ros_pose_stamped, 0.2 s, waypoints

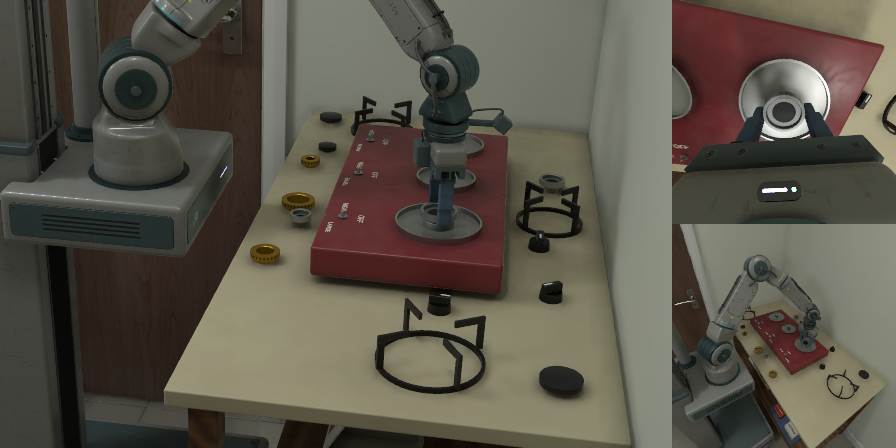R 561 -51 912, 1 0 -100, 24 -97 0, 57. Base. Camera 597 -1652 1627, -11 90 -42, 99 14 3
pose: {position: {x: 0.5607, y: -0.0511, z: 0.9119}, orientation: {x: 0.992, y: 0.123, z: 0.003, w: 0.001}}
gripper: {position: 0.0569}
base: {forward: 0.0000, left: 0.0000, turn_left: 0.000}

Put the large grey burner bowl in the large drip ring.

pose: {position: {x: 0.5608, y: -0.0510, z: 0.9098}, orientation: {x: 0.992, y: 0.123, z: 0.002, w: 0.001}}
gripper: {position: 0.0469}
base: {forward: 0.0001, left: 0.0000, turn_left: 0.000}
